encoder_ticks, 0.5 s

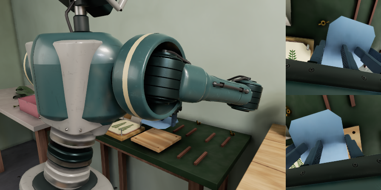R joints 74 22 -86 104 -117 80 89, 446 5 87, 24 17 -95, -8 -98 -20, 54. L joints 63 43 -72 112 -112 75 63, 455 107 89, 21 -29 -93, -7 -96 28, 39. Torso joints 406. Base. Camera -298 -471 434, 74 62 -25, 64 -77 -2
2887,2296,1075,3236,711,2960,3057,54,2770,2543,1224,3321,772,2904,2760,39,406,0,0,2048

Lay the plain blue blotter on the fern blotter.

2878,2078,1058,3144,674,2994,3161,53,2712,2808,1251,3453,847,2815,2658,38,407,0,0,2048
